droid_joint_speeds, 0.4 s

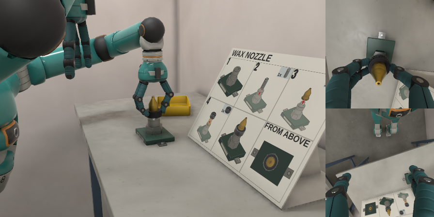R joints 139 57 -52 107 127 -115 4, 361 -89 259, 0 0 -100, 0 100 0, 126, tips 0 -75 146, 12 74 147, -12 74 147. L joints 119 63 -65 96 101 -102 -98, 529 156 88, 0 0 -100, 94 34 0, 39, tips 0 28 145, 12 -28 146, -12 -28 146. Torso joints 348. Base. Camera 491 -750 342, 7 96 -27, 100 -8 -2

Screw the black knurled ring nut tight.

[0.01, 0.00, 0.00, -0.01, 0.00, -0.01, 0.00, 0.00, 0.000, 0.000, 0.000, 0.000, 0.000, 0.000, 0.000, 0.000, 0.000, 0.01, 0.00, 0.01, 0.00, 0.01, -0.01, -1.03, 0.80, 0.000, 0.000, 0.000, 0.000, 0.000, 0.000, 0.000, 0.000, 0.000, -0.004, 0.000, 0.000, 0.000]
